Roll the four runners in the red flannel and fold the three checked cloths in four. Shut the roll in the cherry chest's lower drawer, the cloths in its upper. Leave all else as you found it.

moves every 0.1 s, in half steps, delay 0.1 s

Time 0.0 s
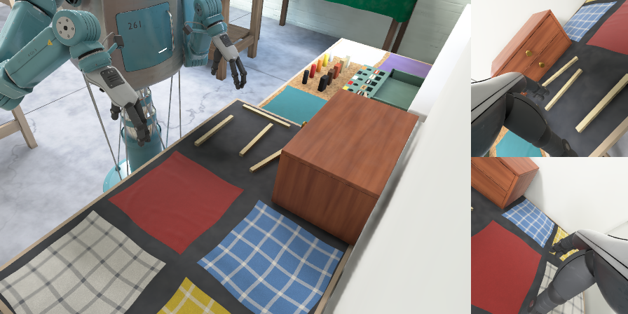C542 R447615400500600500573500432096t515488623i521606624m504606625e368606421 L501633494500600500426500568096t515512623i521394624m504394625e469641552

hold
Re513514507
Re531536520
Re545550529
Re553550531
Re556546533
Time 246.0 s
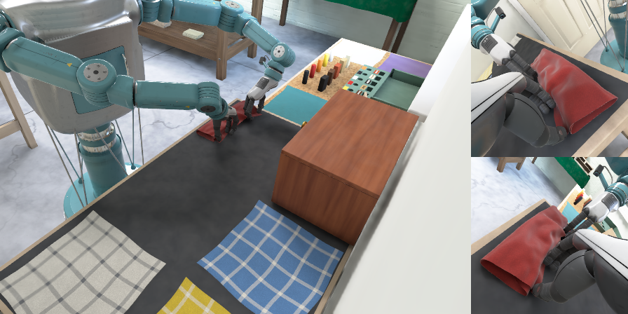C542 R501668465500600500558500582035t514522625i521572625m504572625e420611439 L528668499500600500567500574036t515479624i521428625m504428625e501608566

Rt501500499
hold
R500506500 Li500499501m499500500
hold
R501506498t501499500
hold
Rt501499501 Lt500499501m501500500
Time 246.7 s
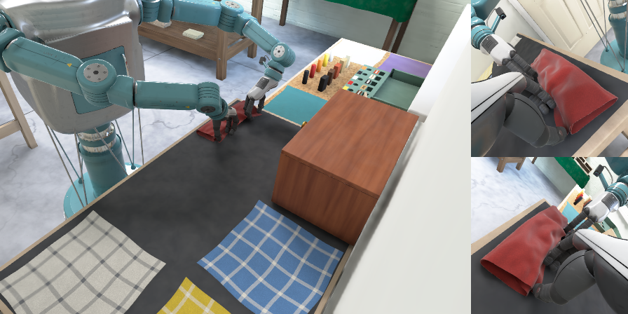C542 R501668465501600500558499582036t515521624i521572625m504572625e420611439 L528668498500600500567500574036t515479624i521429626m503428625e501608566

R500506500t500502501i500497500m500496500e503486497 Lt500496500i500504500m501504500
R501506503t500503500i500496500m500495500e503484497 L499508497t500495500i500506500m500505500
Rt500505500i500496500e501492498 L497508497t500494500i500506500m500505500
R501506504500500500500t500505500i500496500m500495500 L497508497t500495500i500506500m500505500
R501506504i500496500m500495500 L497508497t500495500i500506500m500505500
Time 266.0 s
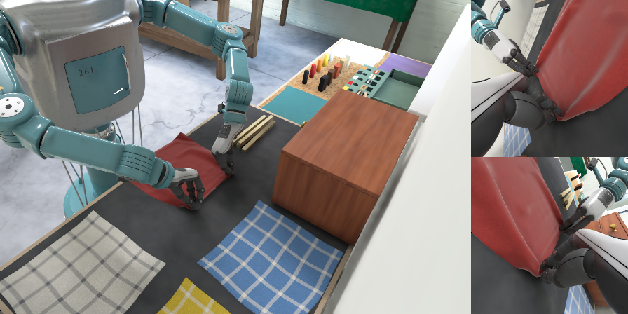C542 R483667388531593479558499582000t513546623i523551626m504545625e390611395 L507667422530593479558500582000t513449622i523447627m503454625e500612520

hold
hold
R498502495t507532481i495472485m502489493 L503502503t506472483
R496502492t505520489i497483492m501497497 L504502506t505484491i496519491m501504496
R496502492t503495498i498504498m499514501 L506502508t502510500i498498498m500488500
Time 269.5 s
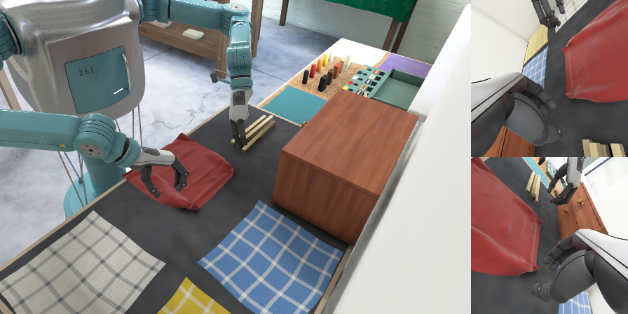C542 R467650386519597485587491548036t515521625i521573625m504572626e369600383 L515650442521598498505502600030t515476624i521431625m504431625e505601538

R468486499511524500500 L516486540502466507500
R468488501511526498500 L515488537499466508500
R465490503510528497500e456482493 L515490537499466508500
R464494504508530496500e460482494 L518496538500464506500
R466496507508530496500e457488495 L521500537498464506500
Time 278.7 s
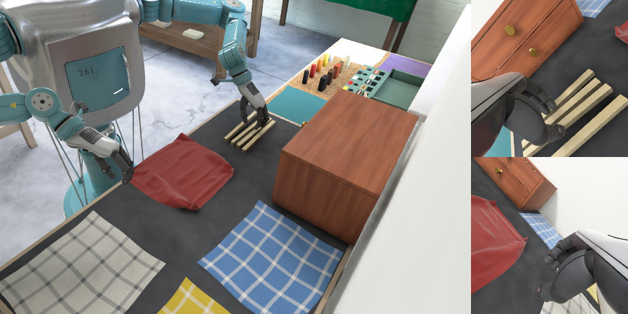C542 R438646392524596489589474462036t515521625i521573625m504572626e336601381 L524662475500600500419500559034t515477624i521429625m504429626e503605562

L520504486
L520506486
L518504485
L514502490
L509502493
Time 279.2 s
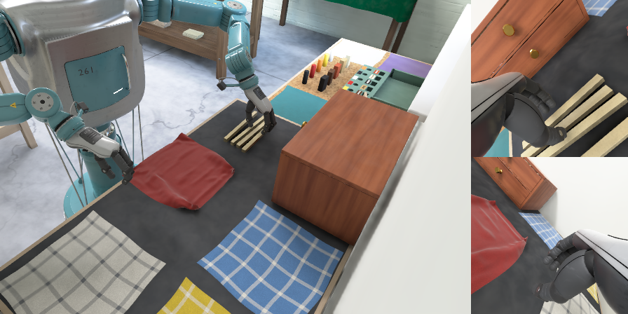C542 R438646391524596489589474462036t515521625i521573625m504572626e336600381 L529663471500600500419500559037t515479624i521427625m504427626e504606558

hold
L503500499
hold
hold
L500502500
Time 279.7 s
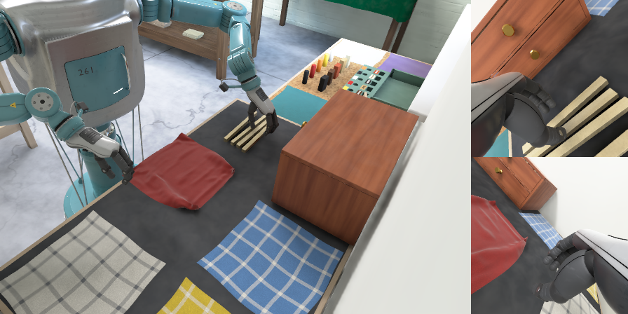C542 R438646392524596489589474462036t515521625i521573625m504572626e336600381 L531664470500600500419500559037t515479624i521427625m504427626e504606557

L500506500
L500510500
L500512500
L503510499
L503506499
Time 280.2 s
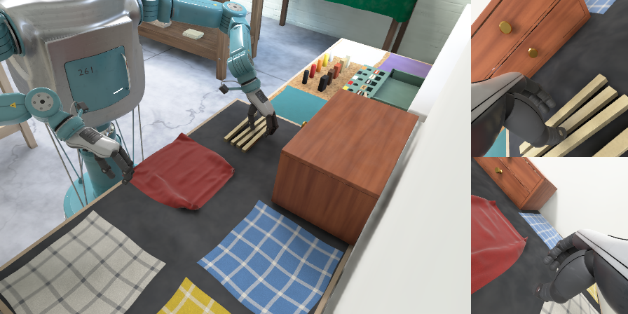C542 R438646391524596489589474462036t515521625i521573625m504572626e336600381 L531666470500600500419500559037t515479624i521427625m504427626e504606557

hold
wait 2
L505502498
L508502494
L511504493
L512504491
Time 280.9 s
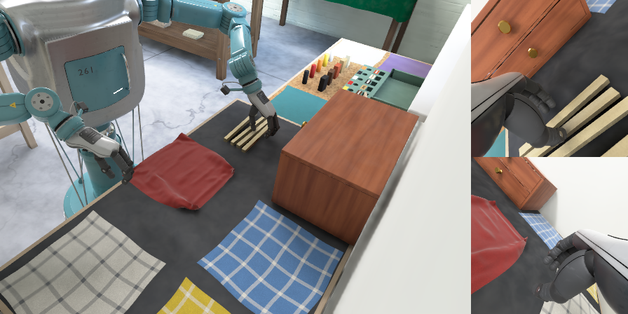C542 R438646392524596489589474462036t515521625i521573625m504572626e336600381 L532666469500600500419500559039t515481624i521427625m504427626e504607556

L512502491
L509502493t501498501
L508502496
hold
hold
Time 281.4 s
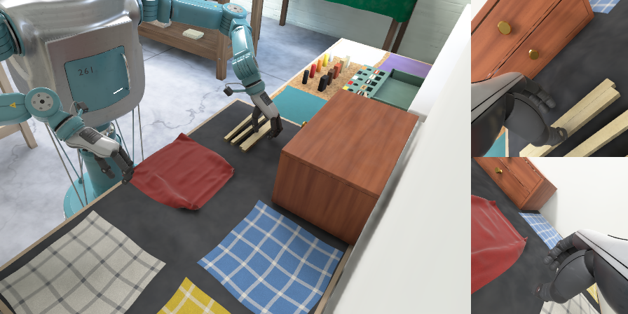C542 R438646392524596489589474462036t515521625i521573625m504572626e336600381 L534666467500600500419500559039t515481625i521427625m504427626e504607554

Lt500497499
hold
hold
L500502500
L497498501t500498500
L495496502
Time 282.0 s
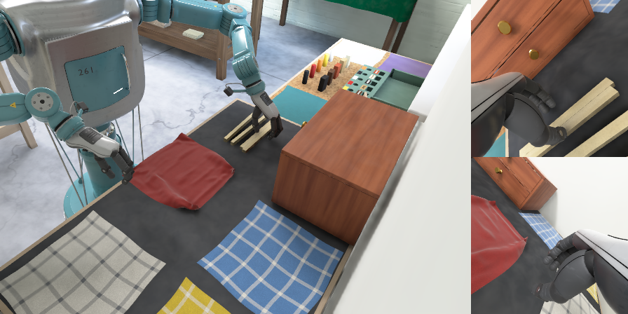C542 R438646392524596489589474462036t515521625i521573625m504572626e336600381 L534666467500600500419500559037t515479624i521427625m504427626e504607554

L492494506t500499500
L491498507t500501500
L492504506t500502500
L494512504
L497514501
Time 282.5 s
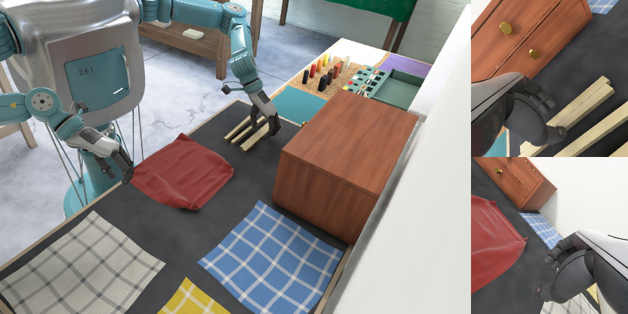C542 R438646392524596489589474462036t515521625i521573625m504572626e336600381 L532665469500600500419500559036t515478624i521427625m504427626e504607556

L497512501
L498508499
L500504500
hold
hold
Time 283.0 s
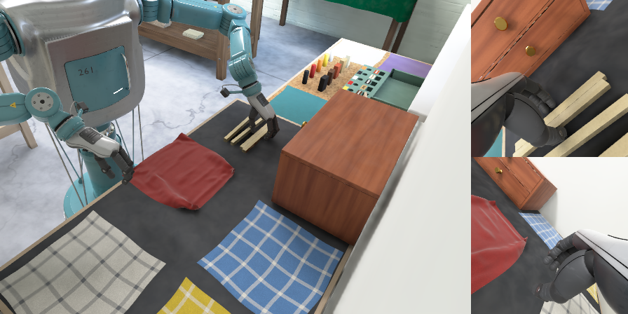C542 R438646391524596489589474462036t515521625i521573625m504572626e336600381 L532668469500600500419500559037t515479624i521427625m504427626e503608556

Lt500495500i500505500m500506500
L497500501
Lt500495500i500505500m500506500
L497500503t500496500i500505500m500506500
L497500503t500496500i500505500m500506500
L497500503t500501500i500505500m500501499
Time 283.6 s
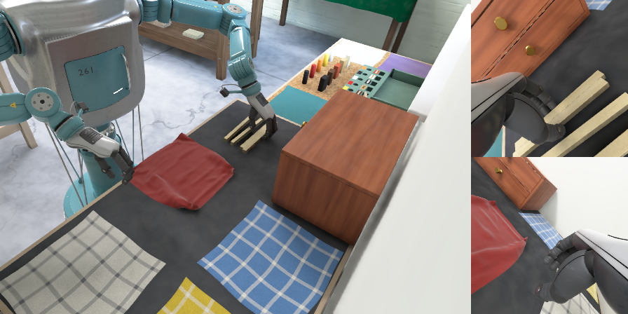C542 R438646391524596489589474462036t515521625i521573625m504572626e336600381 L531668469500600500419500559025t515474625i521434625m504434626e503608556

L497500501t500496499i500501500m500502499
Lt500490498i500503499m500503499
Lt501484496i500506497m500505498
Lt501483496i500509497m500506498
Li500510497m500507497
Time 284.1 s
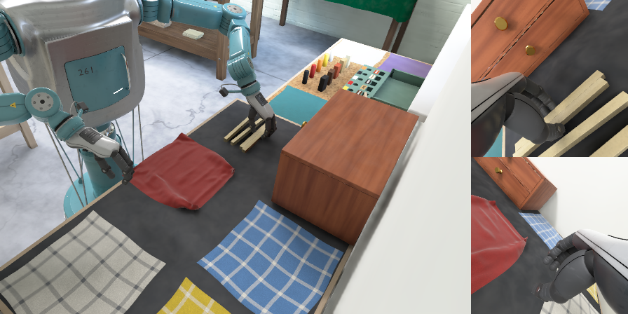C542 R438646391524596489589474462036t515521625i521573625m504572626e336600381 L531668470500600500419500559023t515473624i521435625m504435626e503608556

Lt501484496
hold
Lm500507498
hold
L500494500
L500486500
L499474497e504484499
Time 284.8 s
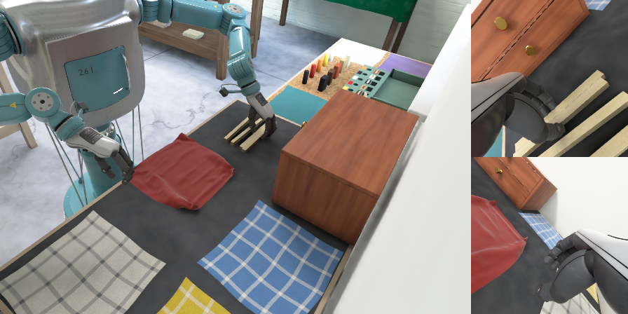C542 R438646391524596489589474462036t515521625i521573625m504572626e336600381 L531668470500600500419500559023t515473624i522435625m504435626e503608556

L493466495
L476466483
L458470470
L437478456
L423484447
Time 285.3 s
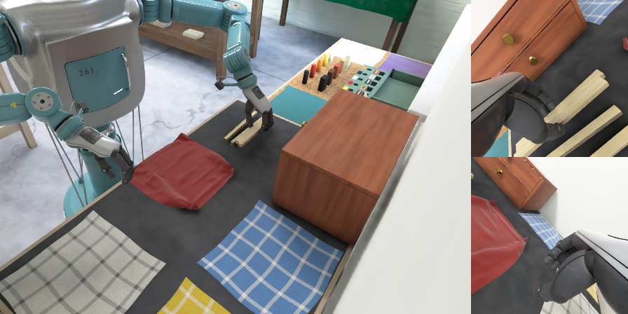C542 R438646392524596489589474462036t515521625i521573625m504572626e336601381 L526660466500600500419500559023t515473624i522435625m504435626e504605554

L418488443e503500437
L416488443
L416488443
L417492445
L421500447
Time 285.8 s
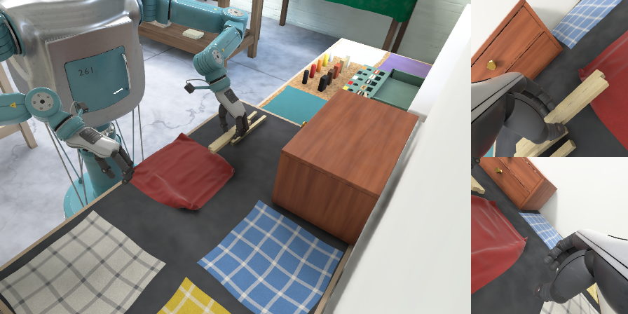C542 R438646392524596489589474462036t515521625i521573625m504572626e336600381 L505656452500600500419500558023t515473624i522435625m504435626e505606537

L422506449e482506424
L424508452e480506425
L426510451e474510425
L426514451e469514425
L426512452e464512428
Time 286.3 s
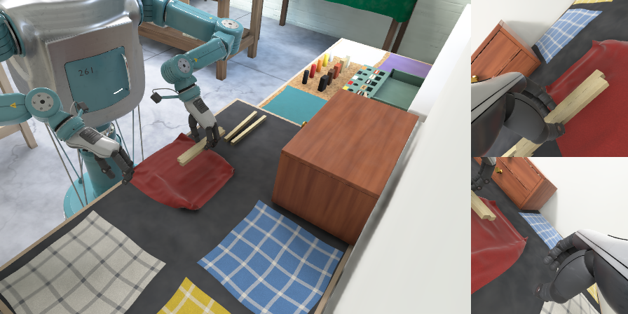C542 R438647392524596489589474462036t515521625i521573625m504572626e336601381 L484658438500600500419500558023t515473624i522435625m504435626e500609517

L431512456
L441514462
L460520475
L481524489
L495524496
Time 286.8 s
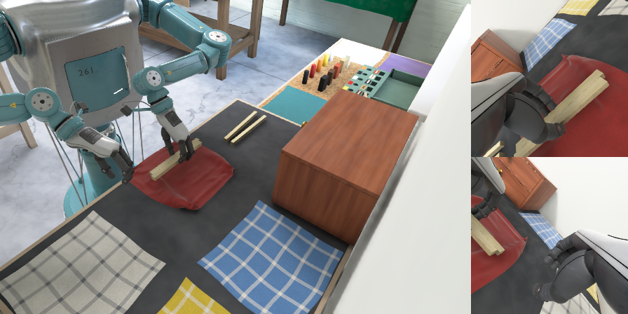C542 R438646391524596489589474462036t515521625i521573625m504572626e336601381 L468662428500600500419500558023t515473624i522435625m504435626e491612502

L498524499
L498520499
L500514500
hold
hold
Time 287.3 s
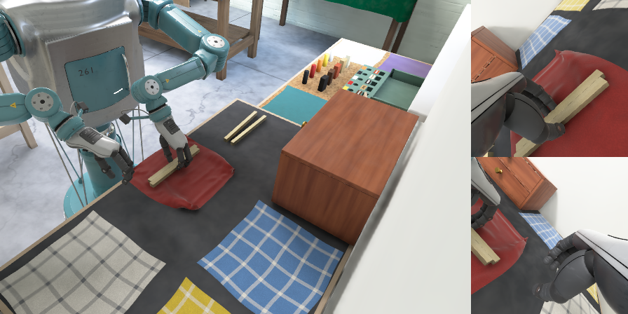C542 R438646391524596489589474462036t515521625i521573625m504572626e336601381 L467667427500600500419500559023t515473624i522435625m504435626e489616502

hold
hold
Lt502483495i499509497
hold
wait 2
Lt501484496
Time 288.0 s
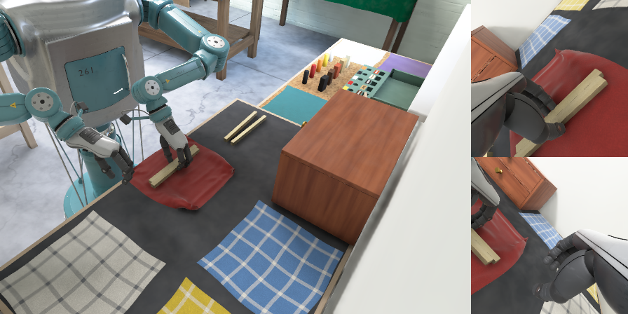C542 R438646391524596489589474462036t515521625i521573625m504572626e336601381 L467667427500600500419500559023t516473624i521435625m504435626e489616502

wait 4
Lt500483496
hold
Lt500483495
hold
hold
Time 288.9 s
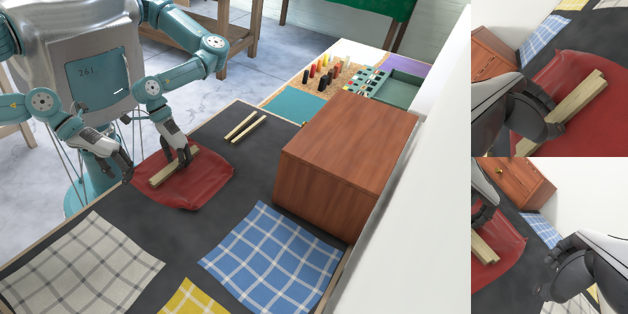C542 R438646391524596489589474462036t515521625i521573625m504572626e336601381 L467667427500600500419500559023t516473625i521435625m504435626e489616502

hold
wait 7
Li499509498
hold
Lt500484495
Li500510497
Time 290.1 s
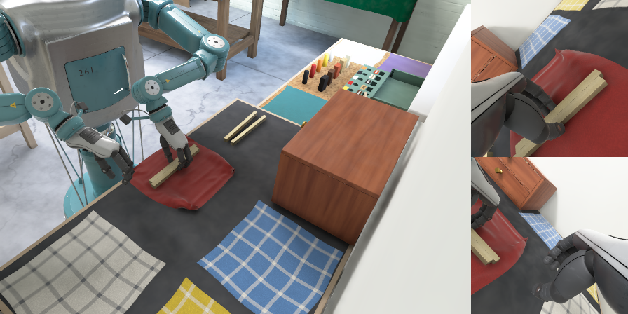C542 R438646391524596489589474462036t515521625i521573625m504572626e336601381 L467667427500600500419500559023t516473624i520435625m504435626e489616502

hold
hold
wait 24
Lm501507497
hold
hold
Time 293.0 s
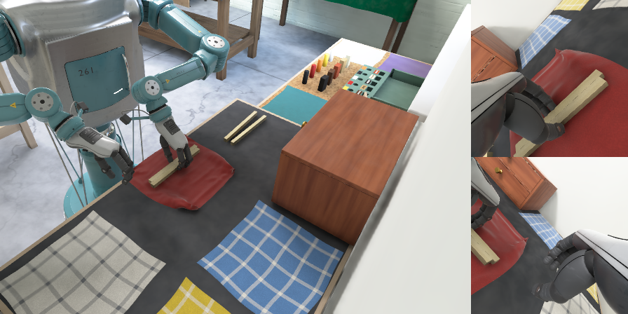C542 R438646391524596489589474462036t515521625i521573625m504572626e336601381 L467667427500600500419500559023t515473624i520435625m504435626e489616502

hold
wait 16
L503500499
L503500497500502500500i500509498
L506502496
L503502497500502500500
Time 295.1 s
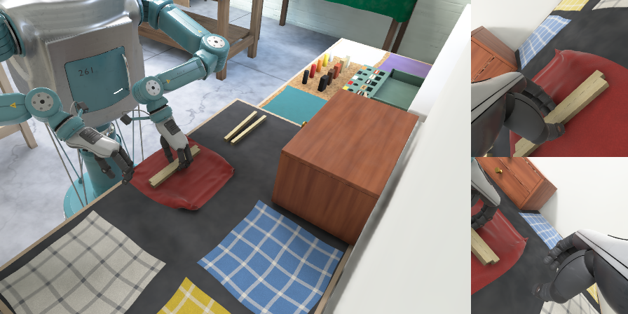C542 R438646391524596489589474462036t515521625i521573625m504572626e336601381 L467667427500600500419500559023t515473624i521435625m505435626e489616502

hold
L500502500
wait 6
Lm500506498
hold
hold
Lm500507498
hold
L500500500
hold
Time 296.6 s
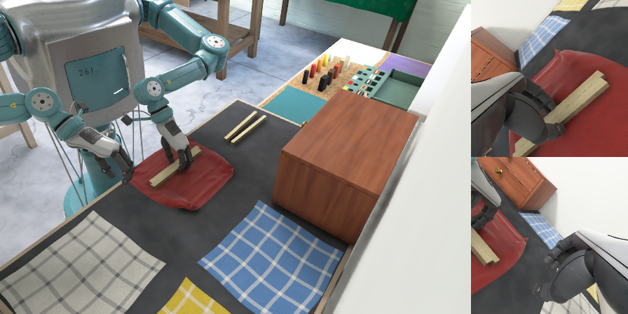C542 R438646391524596489589474462036t515521625i521573625m504572626e336601381 L468668427500600500420500560023t515473624i521435625m504435626e489616502

hold
Lt501484495
hold
hold
Lt501484496
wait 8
Lt501489497i500506498m500504498
L500500500t500497500i500501500m500501500
Lt500501500i500499500m500499500
Lt500501500i500499500m500499500
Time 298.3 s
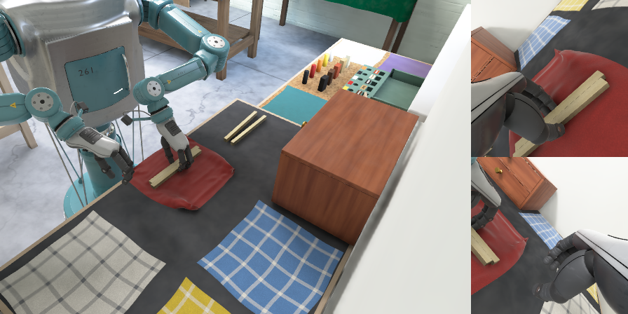C542 R438646391524596489589474462036t515521625i521573625m504572626e336601381 L468668427500600500420500560025t515474624i521434626m504435626e490616502

Lt500502500i500498500m500498500
Lt500502500i500497500m500497500
Lt500503500i500497500m500497500
Lt500502500i500497500m500496500
Lt500500499
Lt500499500m500499499
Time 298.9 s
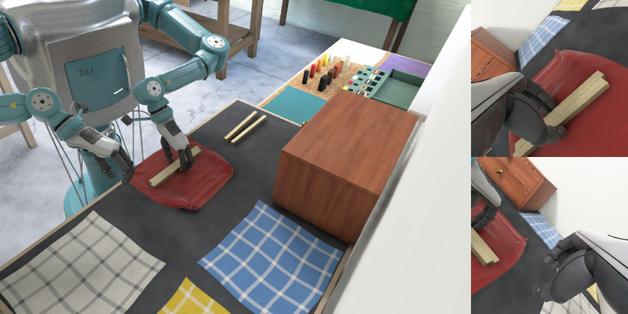C542 R438646391524596489589474462036t515521625i521573625m504572626e336601381 L468668427500600500420500560033t515478624i521430626m504430626e490616502

L500498500
hold
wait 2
R499502502t500496500i500504501m500504500 L500494500t500504500i500497500m500496500
R498504506500502500500 L499488502t500506500i500494500m500494500
R499506510i500503500 L501480503e504482499
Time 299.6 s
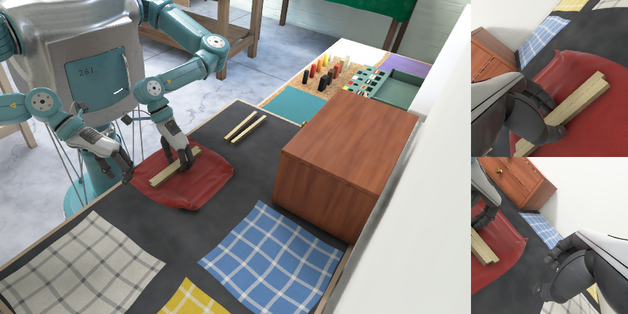C542 R438647392524596489589474462038t515521625i521574625m504573626e336601381 L468667427500600500420500560034t515477624i521429626m504428625e490615502

R498506516499502497500 L501472504501502498500
R496510524499502497500 L499472515497504497500
R495516532499502497500 L496478528494504494500
R495520543499504496500 L496484547489504488500
R495524551498504495500e522520499 L492492565487506483500
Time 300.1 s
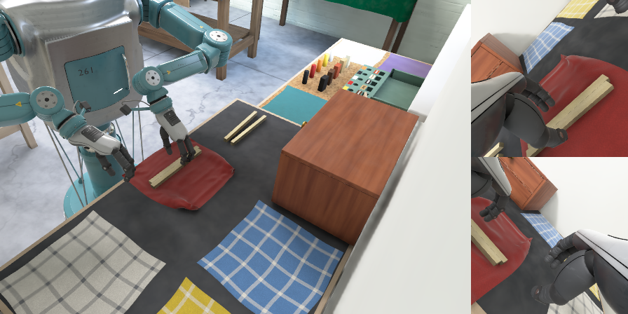C542 R438649397525596488587472461044t515518624i522577625m504576626e337603381 L467661430503600498421504561044t515482624i521423626m504423625e492612504

R493526557498504495500 L489496573485506482500
R493528557498504495500 L489500574485506482500
R491534554 L487508574487506483500e513508536
R490540552499502497500 L484518571488506485500e508514531
R490544545499502497500 L482524564491506488500e504522525
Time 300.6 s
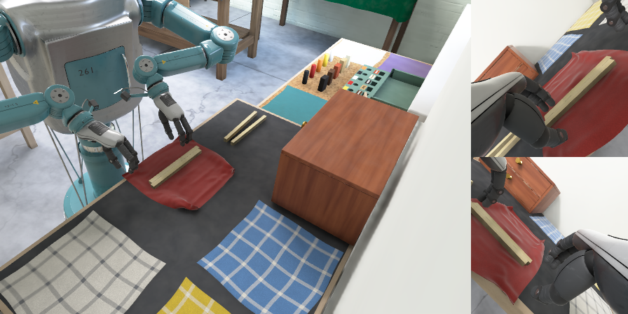C542 R436656411529595485585467458044t515518624i522577625m504576626e344611382 L465660448518597484427525564044t515483624i521423626m504423625e497614515

R490544539499502497500 L483528553493504491500e498526518
R493538525 L487528536496502492500
R495532513 L491528520
R498528506 L495526507
R499524504 L499524502500500500500
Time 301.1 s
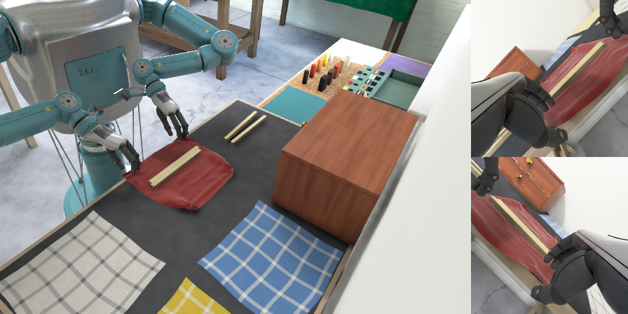C542 R434667419531594484583465457044t515517624i522577625m504576626e348621385 L462667460525594477432534565044t515483624i521423626m504423625e497619520

R499518502 L500518500
R500512500 L500512500
hold
L500502500
hold
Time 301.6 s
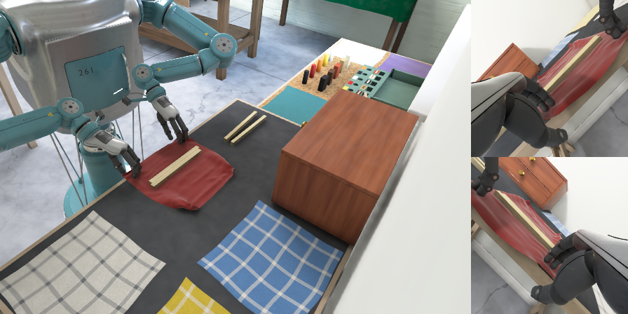C542 R434671420531594484584465457044t515517624i522577625m504576625e348623386 L462671460525594477432534565044t515483624i521423626m504423625e496622520

hold
R498502499 L500502500
R498504499 L497504501m500501500
R497504503
R494504504 L495504502
R494504504m501499499 L494502504
R492502506m501498499 L492502506
